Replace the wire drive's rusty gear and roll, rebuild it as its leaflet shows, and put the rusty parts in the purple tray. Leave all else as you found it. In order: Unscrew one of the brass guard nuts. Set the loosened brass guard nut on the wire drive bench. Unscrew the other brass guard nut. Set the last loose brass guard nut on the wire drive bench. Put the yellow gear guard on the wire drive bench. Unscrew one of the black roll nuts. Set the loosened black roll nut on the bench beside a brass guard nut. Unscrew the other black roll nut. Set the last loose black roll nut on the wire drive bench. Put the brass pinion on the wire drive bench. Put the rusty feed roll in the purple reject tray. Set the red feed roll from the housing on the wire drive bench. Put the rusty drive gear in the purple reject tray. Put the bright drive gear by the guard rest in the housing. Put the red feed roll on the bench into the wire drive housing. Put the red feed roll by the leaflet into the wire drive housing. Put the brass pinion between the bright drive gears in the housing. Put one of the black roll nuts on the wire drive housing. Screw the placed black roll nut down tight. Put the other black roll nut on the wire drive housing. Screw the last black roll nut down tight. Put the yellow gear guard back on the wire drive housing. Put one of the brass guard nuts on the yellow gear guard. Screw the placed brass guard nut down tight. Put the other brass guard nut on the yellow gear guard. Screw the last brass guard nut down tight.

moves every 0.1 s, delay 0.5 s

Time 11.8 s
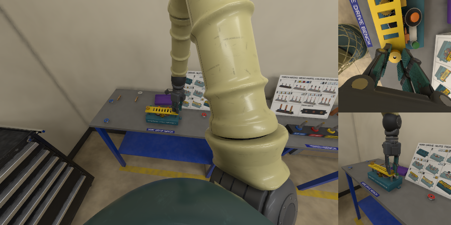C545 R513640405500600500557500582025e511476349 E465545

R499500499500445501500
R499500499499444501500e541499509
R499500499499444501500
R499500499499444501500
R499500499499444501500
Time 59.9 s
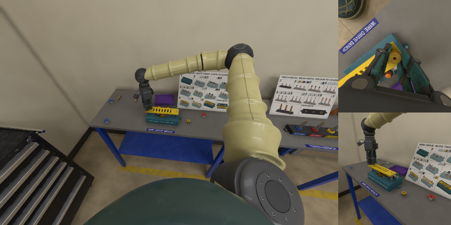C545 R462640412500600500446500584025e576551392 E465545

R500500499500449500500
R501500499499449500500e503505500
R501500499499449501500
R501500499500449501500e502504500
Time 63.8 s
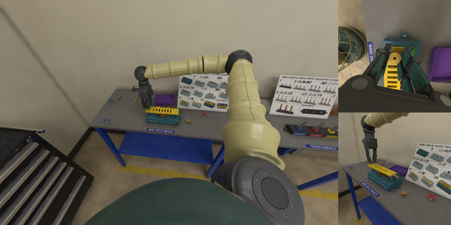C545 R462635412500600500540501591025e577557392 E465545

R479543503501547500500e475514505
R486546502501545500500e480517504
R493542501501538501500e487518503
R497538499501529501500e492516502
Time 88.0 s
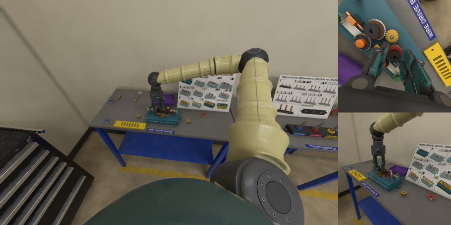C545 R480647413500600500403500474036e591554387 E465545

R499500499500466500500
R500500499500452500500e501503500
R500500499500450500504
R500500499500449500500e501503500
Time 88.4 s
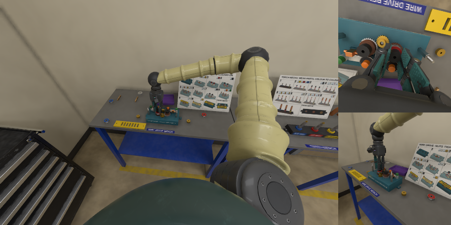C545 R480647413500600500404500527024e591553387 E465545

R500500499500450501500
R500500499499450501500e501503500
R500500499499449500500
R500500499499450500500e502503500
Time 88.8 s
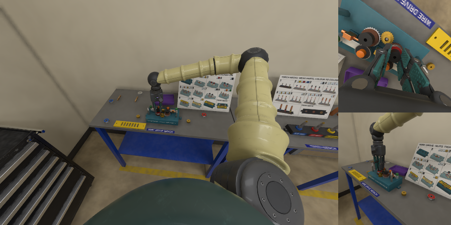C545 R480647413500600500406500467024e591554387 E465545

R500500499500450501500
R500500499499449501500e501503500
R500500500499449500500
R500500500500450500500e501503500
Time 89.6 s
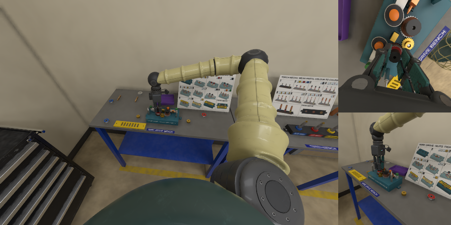C545 R479647413500600500528500404024e591556387 E465545

R500500500499449500500
R500500500500450500500e501503500
R499500500500450501500
R499500500500449501500
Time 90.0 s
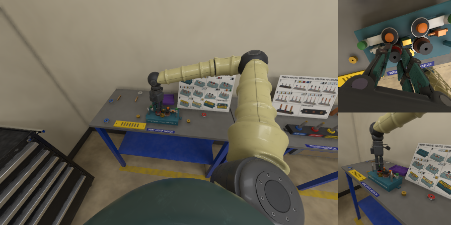C545 R480647413500600500587500450024e592556387 E465545

R499500500500449500500e502502500
R499500500500450500500
R499500500500450501500
R499500500500461501500e500502500
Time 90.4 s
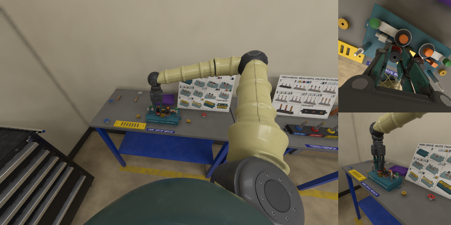C545 R480646413500600500597500524024e592557387 E465545

R499500500500481500500
hold
hold
R499500500500502500514
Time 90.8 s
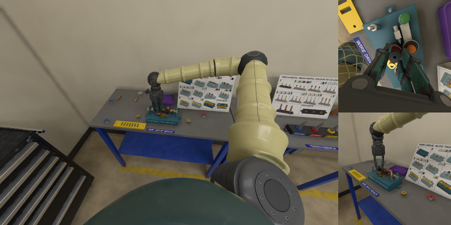C545 R480647413500600500554500584024e592557387 E465545

R499500500500507500511
R500500499500524500500
R500499499500541500500e500501500
R500499499500548500500
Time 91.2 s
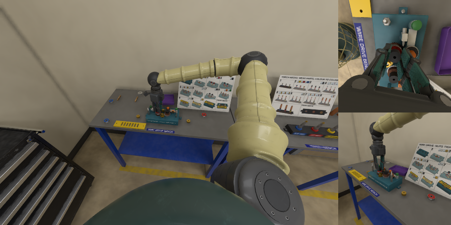C545 R480647413501600500539500592024e592558387 E465545

R500500500500549500500
R499500500500549500500e500499500
R499499499500550500500
R500500499500550499500e500500500
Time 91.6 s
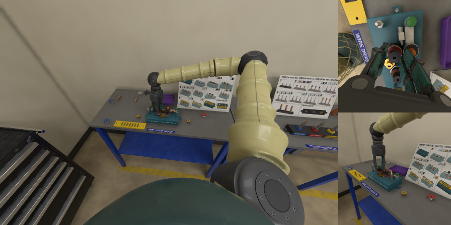C545 R480647413500600500568500573036e592557387 E465545

R499499499501549499500
R499500499501549499500e501501500
R499499500500550500500
R500500500500550500500
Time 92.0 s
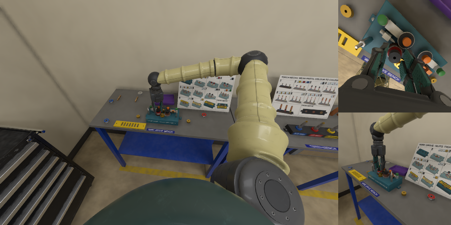C545 R480647413500600499600500507036e592557387 E465545

R500499500500550500500e499499500
R500500499500549499500
R500500499500550499500e500499500
R499499499500550500500
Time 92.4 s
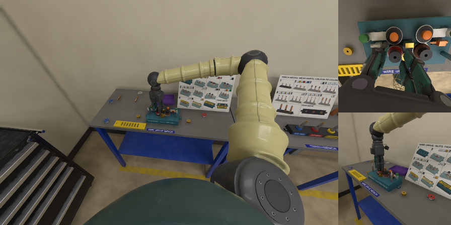C545 R480647413500600500578500438036e592557387 E465545

R500500500500550500500e499499500
R500499500500550499500
R500499499500550499500e499499500
R499499499501549499500
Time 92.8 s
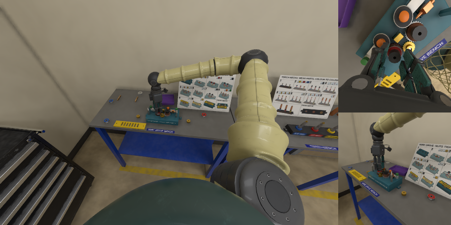C545 R479647413500600500514500401036e591556387 E465545

R500500499501549499500e500499500
R500499500500550500500
R500500500500550500500e500500500
R499500500500550500500
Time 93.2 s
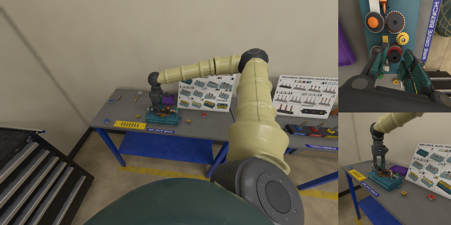C545 R480647413500600499443500418036e591555387 E465545

R499500499500550500500e499499500
R500500499500550499500
R500499499500550499500e500499500
R499499500500549500500
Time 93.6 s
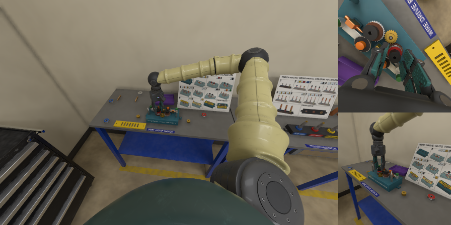C545 R480647413500600500402500479036e591554387 E465545

R499500500500549500500e500499500
R499499499501541500483
R500499499500523500500
R500499499500499500500
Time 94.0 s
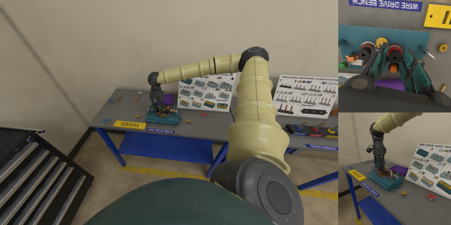C545 R480647413500600500415500552036e591553387 E465545

R500500500500473500500e501502500
R500500500500456500500e502505500
R500500500500450500493
R500500500500449500500e501501500
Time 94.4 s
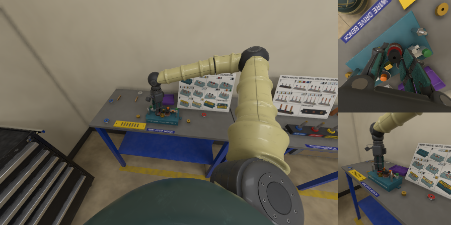C545 R479647413500600500456500590025e591552387 E465545

R500500500500449500500
R500500500500449500500e502503500
R500500500500450500500
R500500500500450501500e501503500
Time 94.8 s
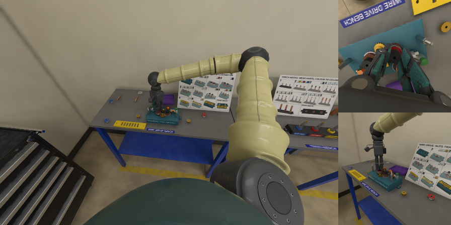C545 R480646413500600500416500554025e591553387 E465545

R500500500500450501500
R500500500500449500500e501503500
R499500500500449500500
R499500500499450501500e502504500
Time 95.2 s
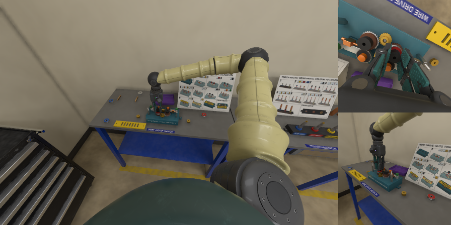C545 R480647413500600500402500480025e591554387 E465545

R499500500499450501500
R499500500499450501500e501503500
R499500500500450501500
R499500500499450501500e501503500
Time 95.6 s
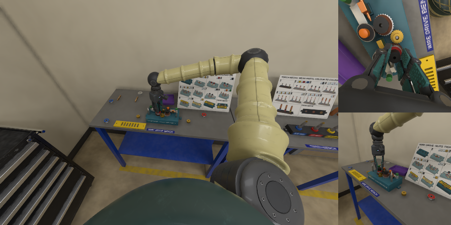C545 R480646413500600500443500418025e591554387 E465545

R499500500499450501500
R499500500500449501500e500503500
R499500499500449500500
R499500499500450500500e501503500
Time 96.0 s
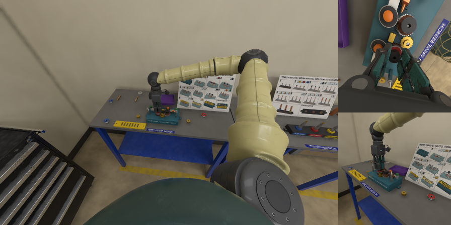C545 R480647413500600500516500401025e591555387 E465545

R499500499499450501500
R499500499499450501500
R499500499500450500500e501501500
R499500499500449500500
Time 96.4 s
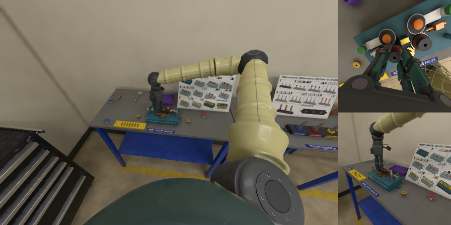C545 R480647413500600500580500439025e591556387 E465545

R499500499499449501500e502505500
R499500499499450501500
R500500499500450500500
R500500499500451500500e501502500
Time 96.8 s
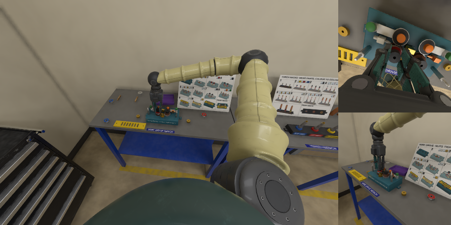C545 R480646413500600500599500511025e592556387 E465545

R499499500500467500500
R500497500
R500497499500498500500
hold
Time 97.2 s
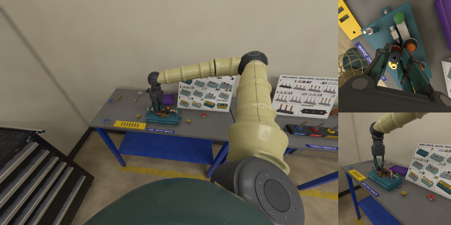C545 R479647413500600500564500577025e592557387 E465545

hold
R499491500500502500500
R498483500500507500500
R493478503500520500500
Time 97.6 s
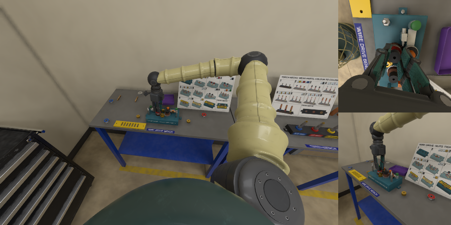C545 R480646413500600500539500592025e592558387 E465545

R486478506500533500500e489491503
R477480511500543499500e479491507
R472486515500548499500e471490509
R468492516500550500500e466491510
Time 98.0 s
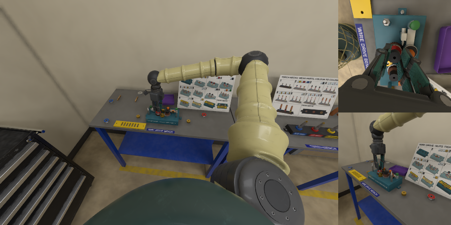C545 R479642413500600500543500590025e593556386 E465545

R467497516501550500500e466492509
R466502516501551500500e463494509
R466507517501551500500e464496508
R468512516501551500500e465498507
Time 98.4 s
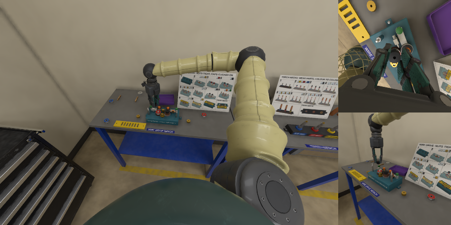C545 R471634418500600499587500549025e584552389 E465545

R470516515501551500500e466501506
R473521513501551500500e467506506
R476525511501550500500e470508505
R482530509501550500500e474508504
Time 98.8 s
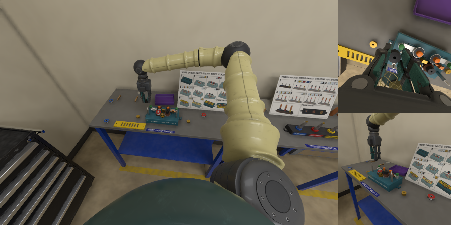C545 R456635426500600499597500475025e568549393 E465545

R487534506501550500500e478509503
R493532503501543500500e485509502
R497531501500534500500e490511502
R499527500500520500500e493512502
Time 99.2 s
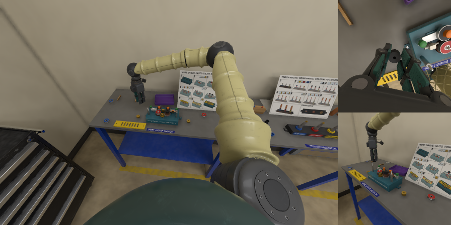C545 R445643432500600500553499415025e553551396 E465545

R500524499500507500500
R500518499
R500511500
R500505499
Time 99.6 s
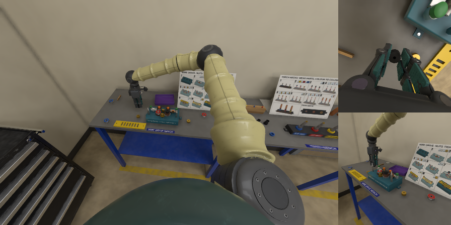C545 R441657434500600500491500400025e545555397 E465545

hold
hold
R500503499500500500514
R500503499500500500513
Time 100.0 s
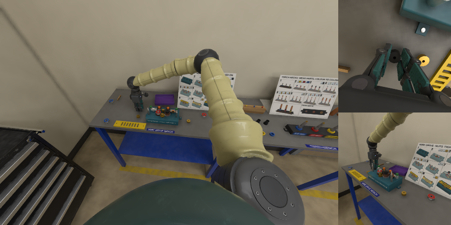C545 R440665434500600499485499401025e543559398 E465545

hold
R500500500
R500494499
R500485499
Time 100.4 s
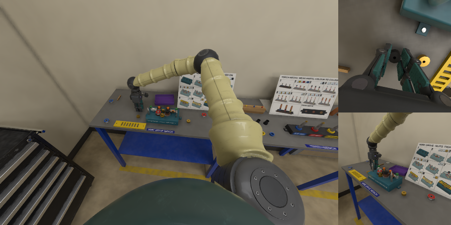C545 R440665434500600500485500401026e543558398 E465545

R501474499500510500500e507487498
R502465499500527500500e509482497
R506460498500540499500e510477496
R512458495500547499500e516472494
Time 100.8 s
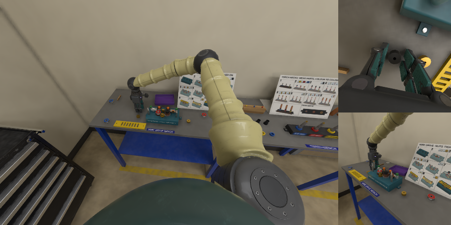C545 R441665434500600500485500401038e543558398 E465545

R519461492500549499500e524474493
R528465489500550499500e531475491
R534473486500549500504e535477490
R538482484499549500500e539482489
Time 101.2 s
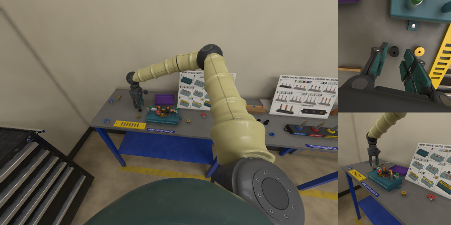C545 R442652433500600500451500413038e547551396 E465545

R541489483499550499500e539488489
R542496483499550499500e540491488
R543501483499549499500e540494487
R543504482500549499500e540498487
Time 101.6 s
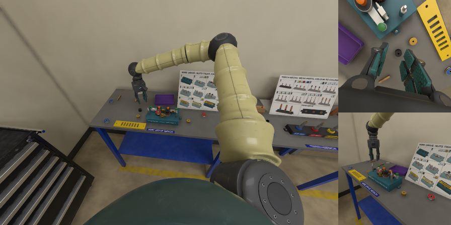C545 R453637429500600501405500469038e560539392 E465545

R542507482500550499500e540500486
R540509483499548499500e538502486
R537510485499544499500e534506487
R531510487500538499500e528507489
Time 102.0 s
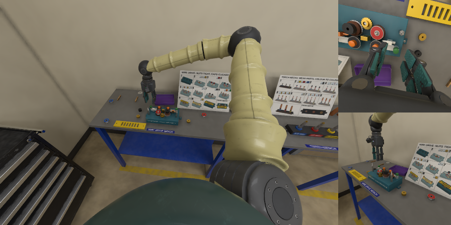C545 R471634422499600500409499542042e578535387 E465545

R523509490500529499500e523506491
R516506493499520499500
R509503495499512499500
hold
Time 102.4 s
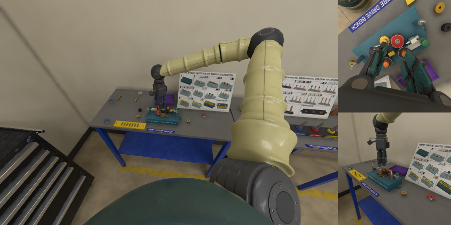C545 R489638414499600500460500591042e595536381 E465545

R500500499
hold
hold
R499505500
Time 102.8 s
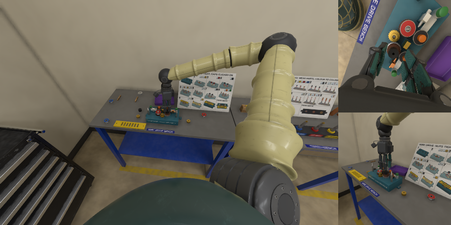C545 R496641411500600500492500600042e602539378 E465545

R500511500
R500513500
R500511499
R500506499
hold
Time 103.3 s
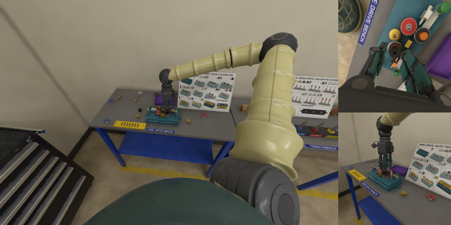C545 R496642411500600499492501600042e602539378 E465545

hold
R499500499501500500476
hold
R500499500500500500500
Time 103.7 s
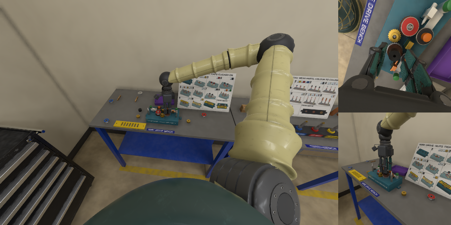C545 R497647411500600499492501600042e601540379 E465545

hold
R500499499
hold
R500499499500500500504
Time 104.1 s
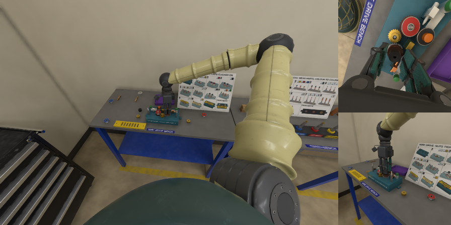C545 R496647411500600500492500600025e600539379 E465545

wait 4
R500499500500478500500e503505500
R500499500500457500500
R500499500500448500500e503505500
R500499499500448500500
R500499499499448500500e503504500
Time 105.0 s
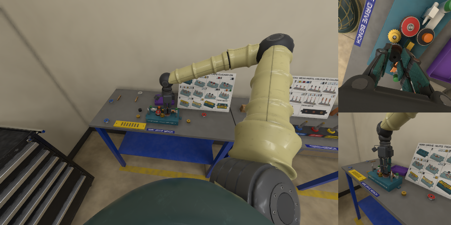C545 R496647411500600500492500600024e601540379 E465545

R500499500499448500500
R500499499500448500500e502504500
R500499499500448500500
R500499500499448500500e502504500
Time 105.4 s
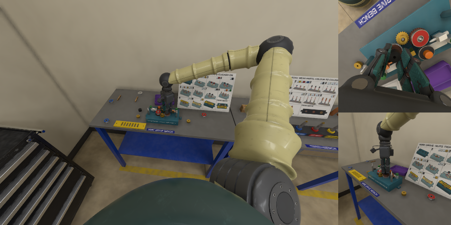C545 R496647411500600500429500571024e602542379 E465545

R500499499499448500500
R500499499500449501500e501504500
R500499499500449501500
R500499500499448501500e502505500
